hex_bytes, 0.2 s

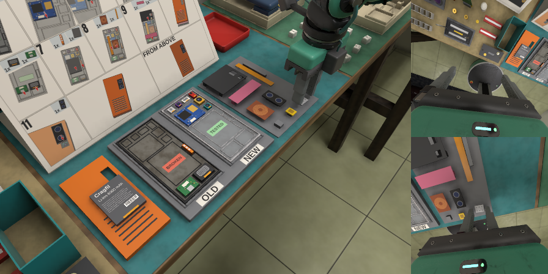R 194 441 482, 0 100 -1, 74 1 67, 27. L -194 233 48, 0 100 0, 49 0 87, 110. Camera 467, 1 77 64, 100 -1 0

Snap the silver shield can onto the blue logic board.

81A8018457EE7F980DC128007FF800800800800000
